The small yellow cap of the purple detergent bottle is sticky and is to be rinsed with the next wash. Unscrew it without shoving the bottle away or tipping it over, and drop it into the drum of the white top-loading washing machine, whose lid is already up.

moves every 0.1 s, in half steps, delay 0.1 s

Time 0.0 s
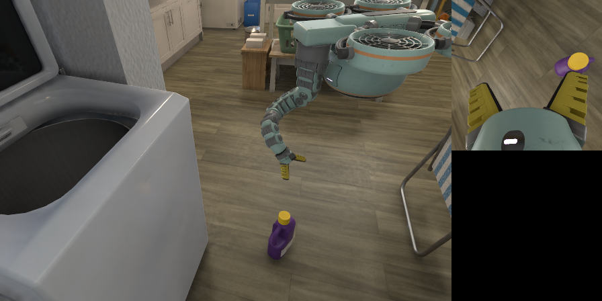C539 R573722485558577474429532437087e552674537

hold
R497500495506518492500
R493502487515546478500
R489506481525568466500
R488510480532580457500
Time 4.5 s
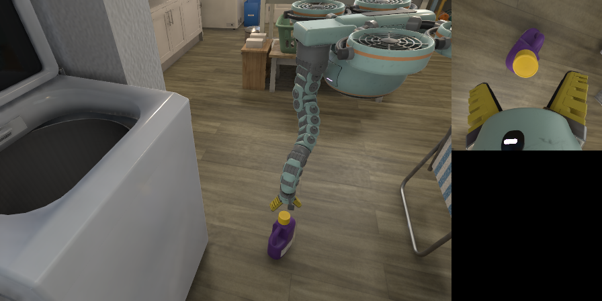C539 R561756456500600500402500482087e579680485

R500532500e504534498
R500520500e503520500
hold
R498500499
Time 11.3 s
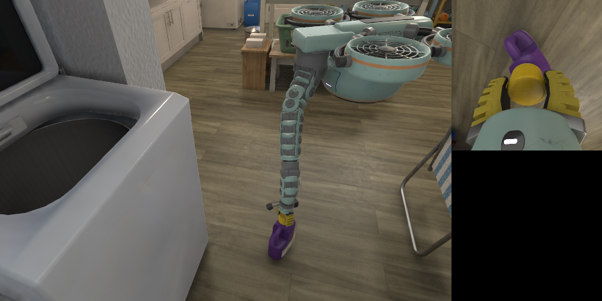C539 R561772455500600499453500588053e560683474

R504498501502438501500
R502496501500466500500
R502494501
R502494501
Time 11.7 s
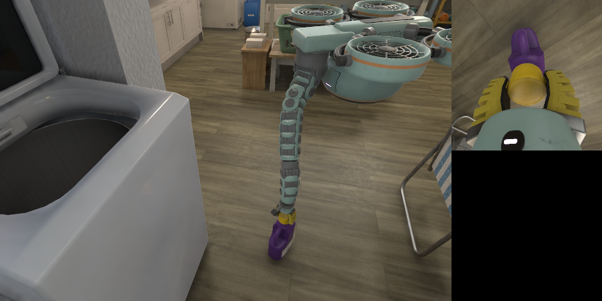C539 R561771455500600500423500564053e559682473

R501498498500500500500
hold
R502500501
hold
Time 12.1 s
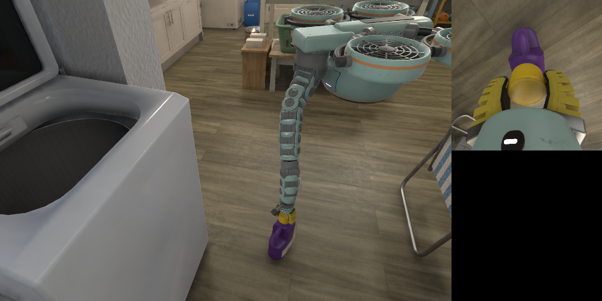C539 R561771455500600500423500564053e559681472

hold
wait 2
R503502500
hold
hold
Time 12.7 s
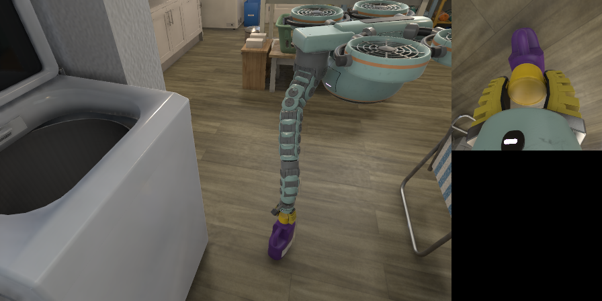C539 R561771455500600500423500564053e559681472

hold
R504488498
R504474498
R505460497
R501450496500502500500
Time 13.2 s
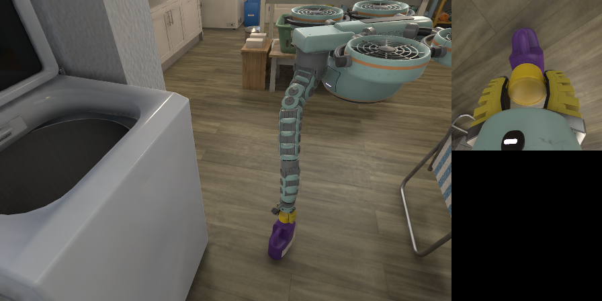C539 R561768455500600500423500564053e558677470

R490448487494510501500e483444479
R473448479490522502500e474448497
R448446463485534506500e465454508
R429444448482542506500e457460522
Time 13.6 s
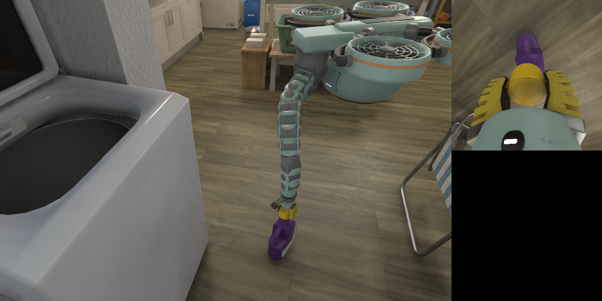C539 R559757452498600496428502569053e555665465

R421444439479544507500e454472525
R418446439478544508500e462476518
R418444439480542509500e470476509
R418442442481540511500
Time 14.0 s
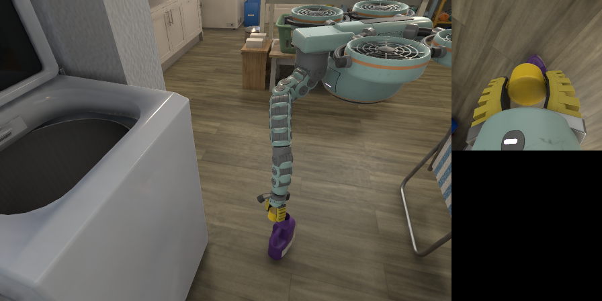C539 R543745440490598484453510587053e546658468

R418440445480536512500e478472493
R419438448480534515500e482472488
R421434452483532515500
R421428455483530515500
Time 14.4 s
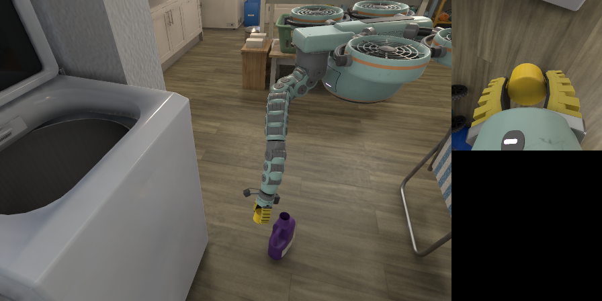C539 R526733428476594475477520595053e542652468

R423426462485528516500
R425422466485526519500
R429420474488524518500
R431412478489522520500
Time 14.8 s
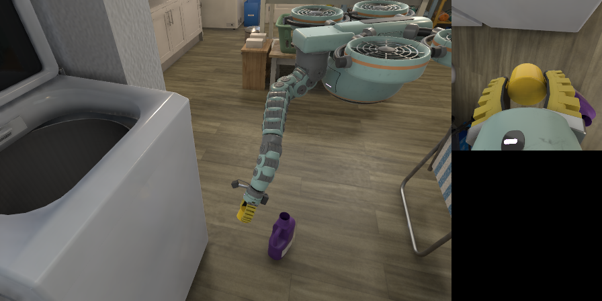C539 R509717419460587471494529596053e539646466

R434408486491522521500e494474498
R438404488493520522500e495474496
R444402499495518522500
R449398506497518523500
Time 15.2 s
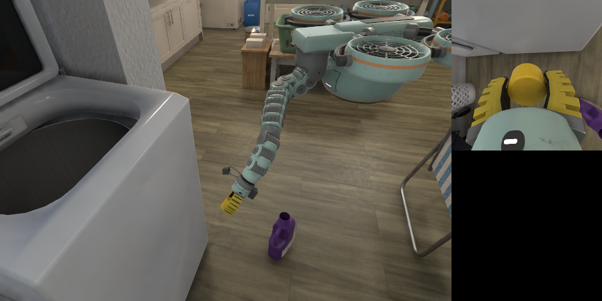C539 R495698415443578473505536593053e537640465

R453396514500518523500
R459398519501516524500e502460504
R467396525504516524500e502468510
R474400533505516522500
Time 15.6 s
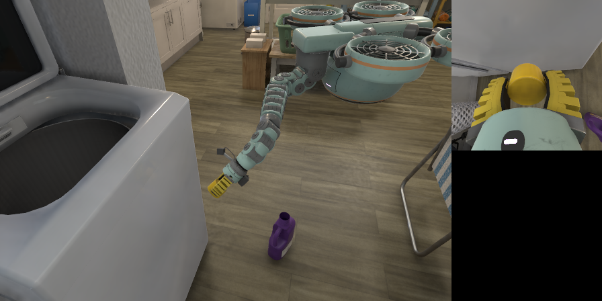C539 R485675417427566479509539592053e536630466

R478408531505514519500
R483428527506512518500
R488446524506510512500
R495462519504508508500
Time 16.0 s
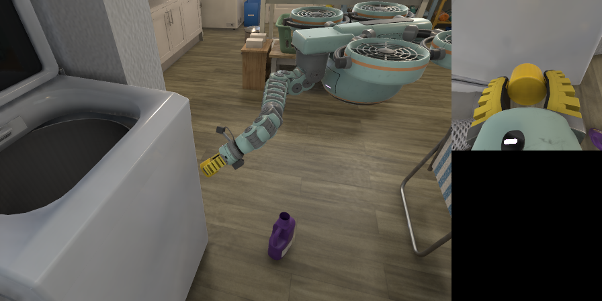C539 R480656424417555489513537592053e537623468

R498482509502504504500
hold
R499500502
hold
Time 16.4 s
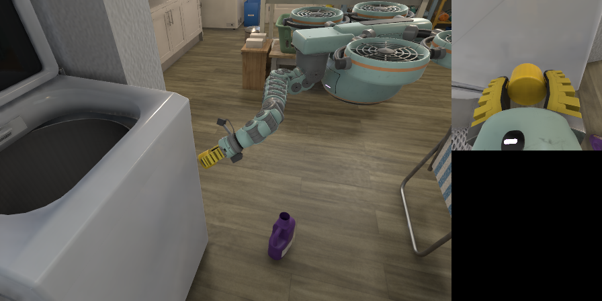C539 R479651426415552493515536592053e538620468

hold
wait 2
R498500499
hold
hold
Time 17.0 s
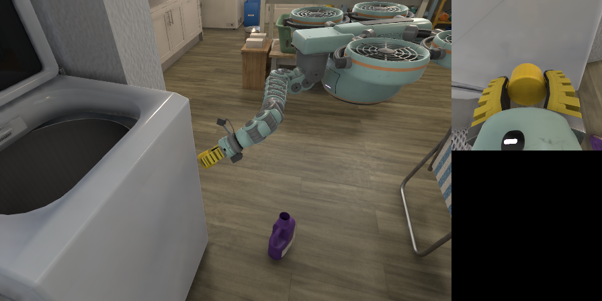C539 R479651426415552493515536592053e537620468

R501498498
hold
hold
hold
R500492500e500492500
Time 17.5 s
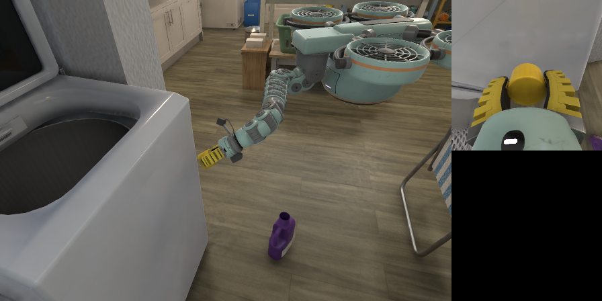C539 R479651426415552493515536592053e537620468

R500484500e500482500
R500474500e500474500
R500466500e500466500
R500460500e500460500
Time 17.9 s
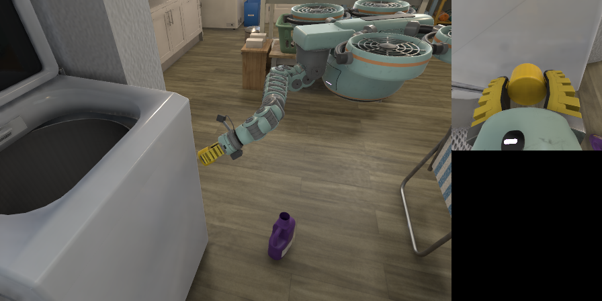C539 R479646426415552493515536592053e538617468

R500454500e500452500
R500446500e500448500
R500440500e500446500
R497448500e498454499
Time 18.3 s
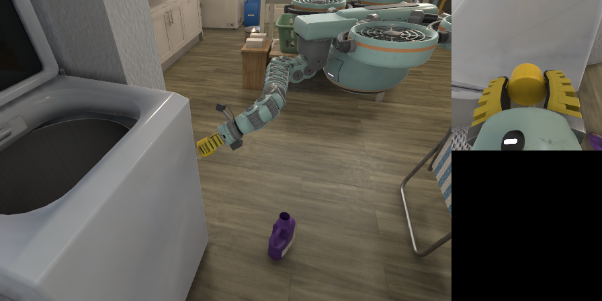C539 R479636426415552493515536592053e538607468

R499458502e500458497
R500462500e500460500
R501462498e500460500
R500458500e500458500
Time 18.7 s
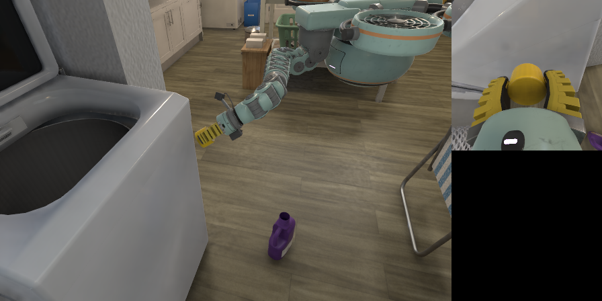C539 R479626426415552493515536592053e537597468

R500456500e500456500
R500454500e500454500
R500454500e500454500
R500454500e500454500
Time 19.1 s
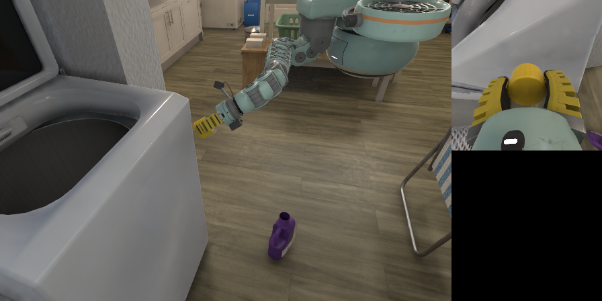C539 R479616426415552493515536592053e537588468

R500454500e500454500
R500454500e500454500
R500456500e500454500
R500454500e500454500
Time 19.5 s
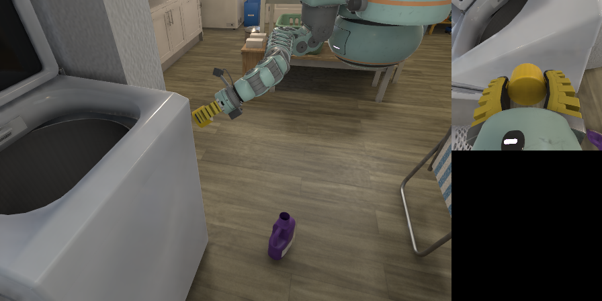C539 R479607426415552493515536592053e537578468

R500454500e500454500
R500454500e500454500
R500454500e500454500
R500454500e500454500
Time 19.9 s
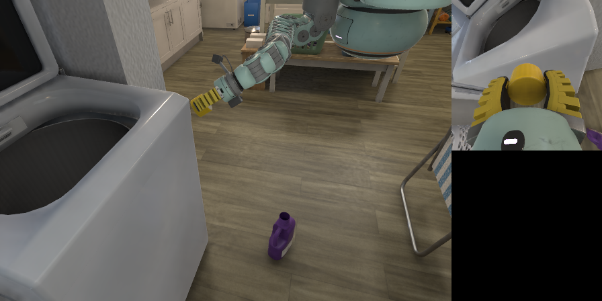C539 R479597426415552493515536592053e537568468

R500454500e500454500
R500454500e500454500
R500456500e500456500
R500462500e500460500
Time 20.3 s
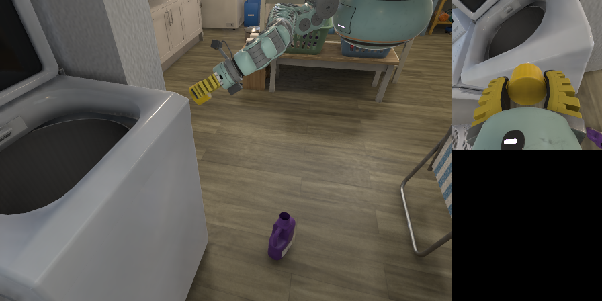C539 R479587426415552493515536592053e537558468

R500470500e500464500
R500478500e500474500
R500488500e500486500
hold
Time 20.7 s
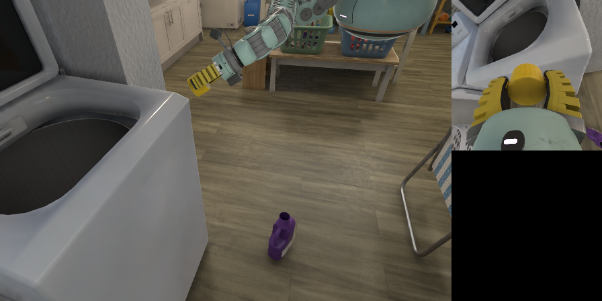C539 R479581426415552493515536592053e537551468

hold
R481490505491500505500
R460478509478502508500
R433464516464504512500
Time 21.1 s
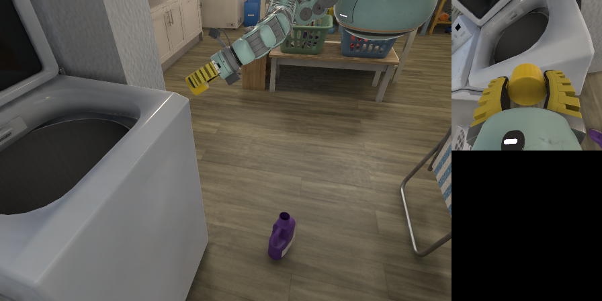C539 R476580427413549491514541590053e537550469

R418454519452502515500
R409452524445500515500
R409452527442498515500
R410450523443496513500
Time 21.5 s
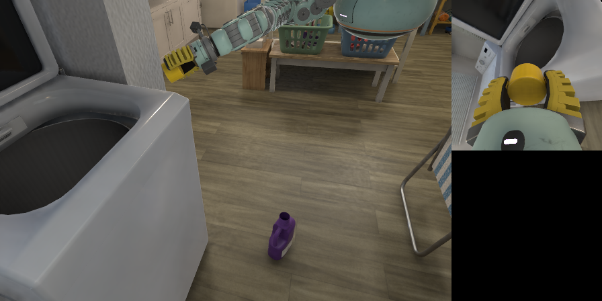C539 R459571430409536478511570570053e528552477

R411452521443494511500e459586503
R411450521440490508500
R402454529435490507500
R404456536441490507500
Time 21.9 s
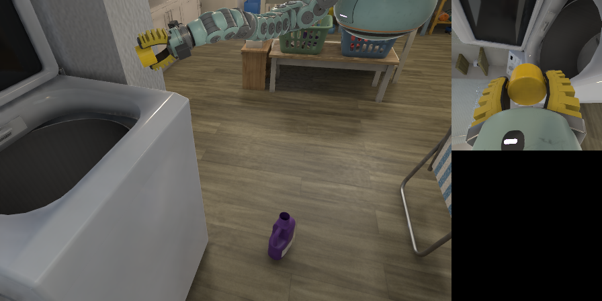C539 R441562433410520462506593536053e518560481

R434456519453488504500
R461476507469490501500
R475484506482494501500
R482488503487496500500
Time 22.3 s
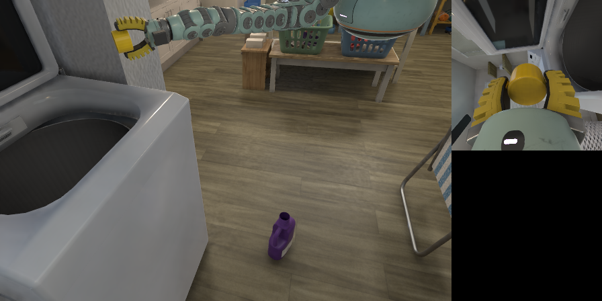C539 R428554437412506453502600507053e508555486

R489488501490496500500
R497496500494498498500
R500500500
hold
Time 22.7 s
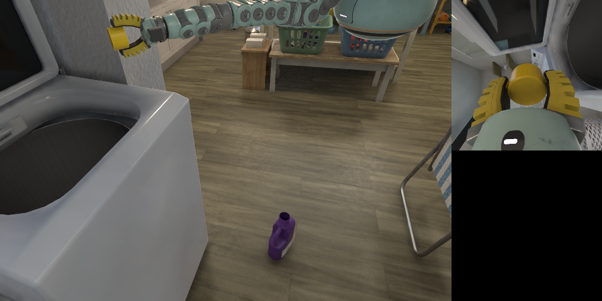C539 R426553438413504451503600502053e507550485

R500500500
R499498502
R499498502500500500532
hold
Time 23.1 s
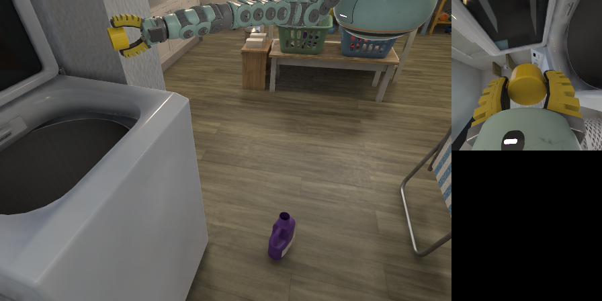C539 R426553438413504451503600502053e507550485

R500500500
hold
hold
hold
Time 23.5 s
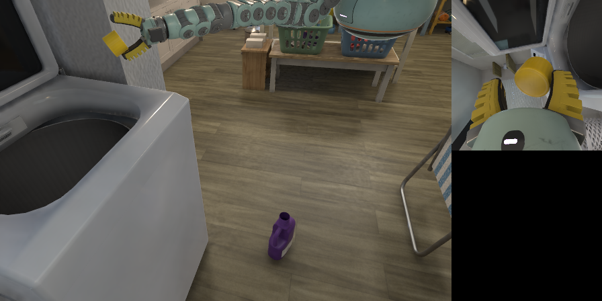C539 R426553438413504451503600502072e507550485

hold
hold
hold
hold
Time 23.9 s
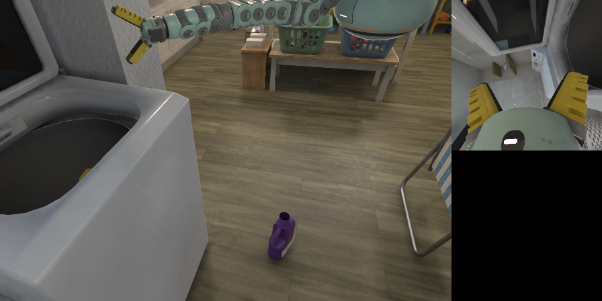C539 R426553438413504451503600502087e507550485

hold
hold
hold
R499500502
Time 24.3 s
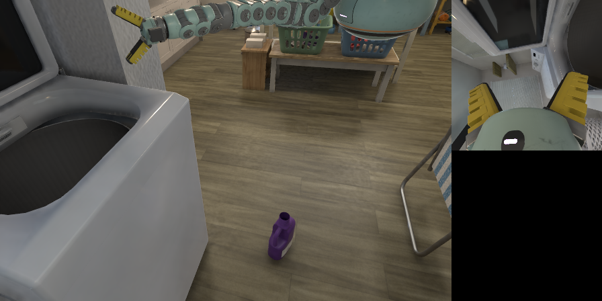C539 R426553438413504451503600502087e507550485

hold
hold
hold
hold
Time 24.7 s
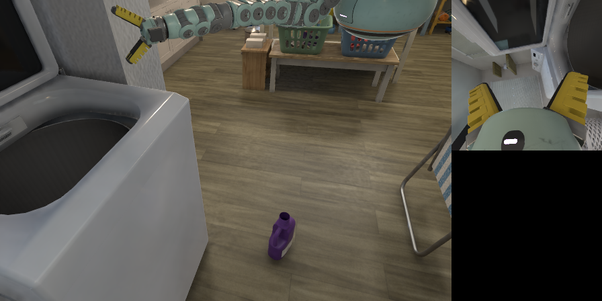C539 R426553438413504451503600502087e507549485

hold
hold
R503504502514500501500e507476491
R507508503529500502500
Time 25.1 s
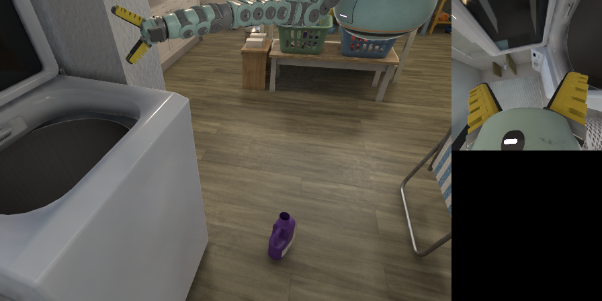C539 R426553438413504451503600503087e507549485

R509508502527498501500
R505504504519498502500
R504506501514498501500
R504504498513498500500
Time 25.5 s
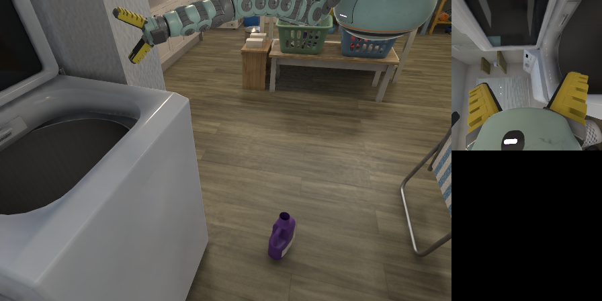C539 R427555439414511451501598520087e508543484

R503500502513500500500
R502500504512500502500
R502502501512498502500
R499502502512498502500
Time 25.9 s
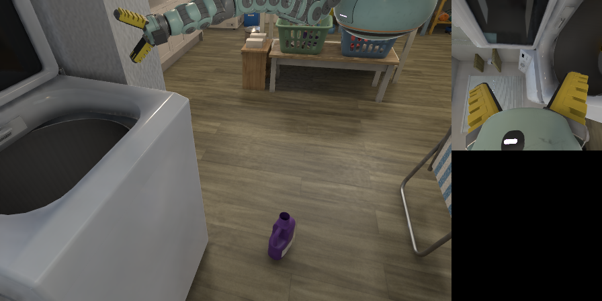C539 R428555439414514451500596529087e509540484

R500496503512500502500
R506504502513498500500e496498515
R506508502513498500500
R507514503514498498500e500508516
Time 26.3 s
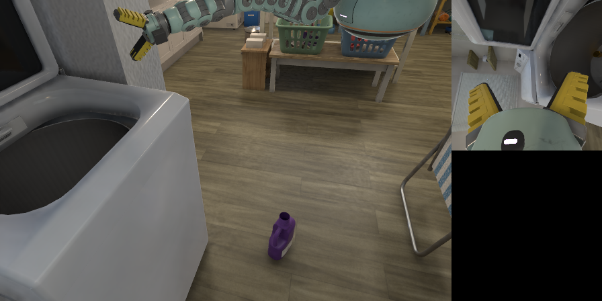C539 R428555440414518452498593537087e508539486

R509508502518496499500e500502513
R507508503527492501500e502498514
R511510506537490502500e501490508
R512510504542488502500e501496508
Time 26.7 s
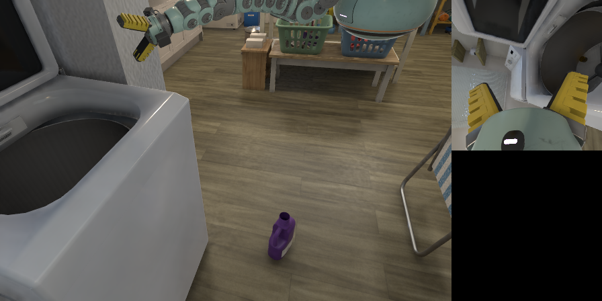C539 R430557440416525453496585552087e508540489

R515512507550484504500e498506512
R519518508563478504500e498512509
R521520512570472505500e496508502
R521520509570470502500e499504492
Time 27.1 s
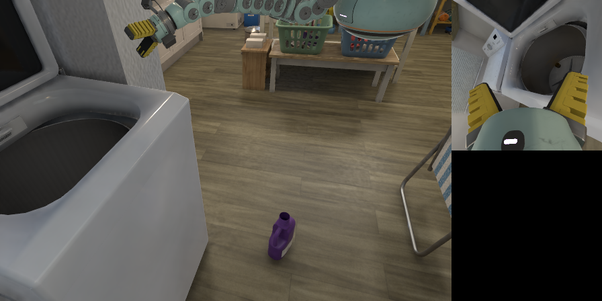C539 R433560442421542455485558580087e508540491

R517516511557472502500e498498490
R512510507543478501500e502494488
R506508505526486500500e500494490
Re501496493
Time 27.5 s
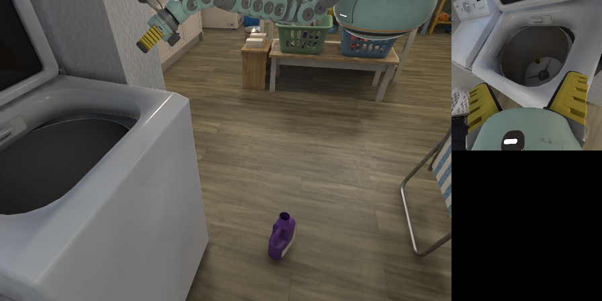C539 R436563444428557459468525591087e507541489

hold
R500500500
R500500500
hold
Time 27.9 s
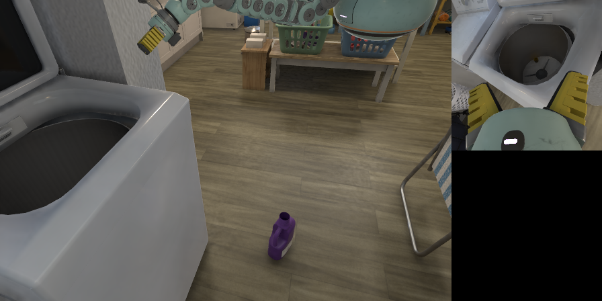C539 R437563444429557459466523591087e507541488

hold
hold
hold
hold
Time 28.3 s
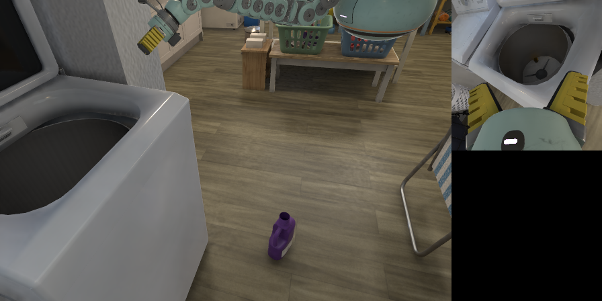C539 R437564444429557460467523591087e507541488

hold
hold
hold
hold
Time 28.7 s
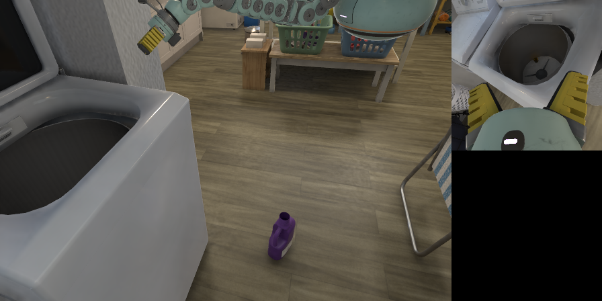C539 R437564444429557460467523591087e507541488

done
